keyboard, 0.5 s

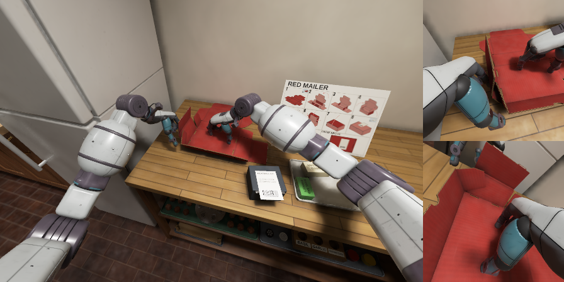R 38 571 616, 0 100 1, -82 -1 57, 61, tips 20 0 153, 20 109 154, 9 54 92. L -157 528 571, 41 88 -23, -19 -17 -97, 51, tips 21 -9 153, 21 -107 155, 9 -54 93. Base. Head -2 44. Camera 593, 0 70 72, 100 0 0

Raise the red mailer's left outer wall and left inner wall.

R> x15 L> d28 r7 s9 i5 e4 j10 x1 index 1 0 1
